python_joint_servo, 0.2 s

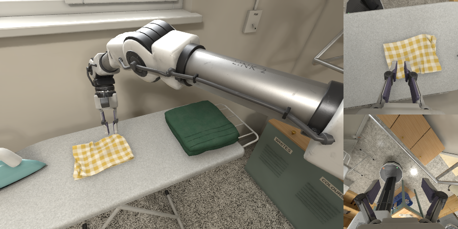R joints 154 0 88 0 -66 0, 563 -246 1331, 0 0 -100, 0 -100 0, 96. L joints 104 71 38 -27 -80 -23, 248 807 978, -35 -23 -91, -57 82 1, 17. Torso joints 810. Camera -124 451 1461, 72 24 -64, 35 -94 4
right.servo_j([2.692, 0.004, 1.533, -0.002, -1.157, -0.001])
right.gripper.move(0.096)
left.servo_j([1.816, 1.240, 0.663, -0.478, -1.388, -0.394])
left.gripper.move(0.017)
torso.move(0.810)

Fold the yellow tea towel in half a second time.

right.servo_j([2.695, 0.003, 1.537, -0.002, -1.156, 0.000])
left.servo_j([1.857, 1.313, 0.688, -0.522, -1.329, -0.384])
left.gripper.move(0.013)
